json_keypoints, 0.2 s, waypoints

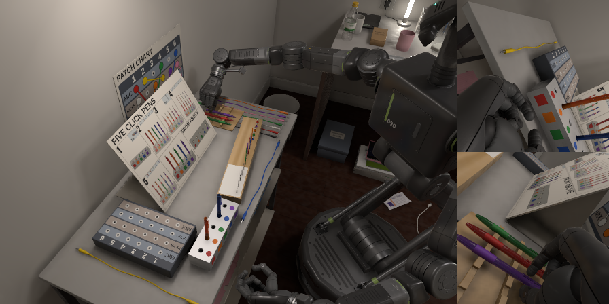R 502 -577 806, 18 18 -97, 67 70 26, 5, tips 15 33 125, 15 61 125, 6 43 74, -10 40 66, -22 39 60. L 659 150 842, -1 -100 -2, -93 0 36, 4, tips 17 -33 107, 18 -61 108, 6 -43 75, -10 -40 66, -21 -39 60. Base. Camera 872 529 1695, -27 -66 -70, -93 37 0
{"right": {"points": [480.1, -599.0, 922.0, 493.5, -585.6, 802.8, 510.0, -568.5, 809.2], "thumb": [14.7, 32.8, 124.6], "index": [15.4, 61.5, 125.1], "middle": [6.0, 43.3, 74.0], "ring": [-9.6, 40.3, 66.0], "little": [-21.5, 39.0, 59.7]}, "left": {"points": [660.2, 270.2, 844.8, 648.1, 150.2, 846.2, 670.6, 150.3, 837.5], "thumb": [17.4, -33.1, 106.6], "index": [18.1, -61.1, 108.1], "middle": [6.3, -43.3, 74.5], "ring": [-10.1, -40.3, 66.0], "little": [-21.3, -39.3, 59.8]}, "base": [0.0, 0.0, 0.000]}

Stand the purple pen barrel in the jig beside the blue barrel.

{"right": {"points": [479.1, -599.2, 922.9, 495.0, -584.5, 804.4, 508.4, -570.6, 809.6], "thumb": [14.7, 39.8, 124.6], "index": [16.4, 55.2, 125.5], "middle": [5.9, 43.5, 73.6], "ring": [-9.6, 40.3, 66.1], "little": [-20.6, 38.8, 59.3]}, "left": {"points": [660.2, 270.0, 844.9, 648.0, 150.1, 846.3, 670.6, 150.1, 837.6], "thumb": [17.4, -33.0, 106.6], "index": [17.5, -61.0, 108.4], "middle": [5.9, -43.1, 75.0], "ring": [-10.3, -39.8, 66.1], "little": [-20.8, -39.5, 60.1]}, "base": [-0.6, -0.1, 0.000]}
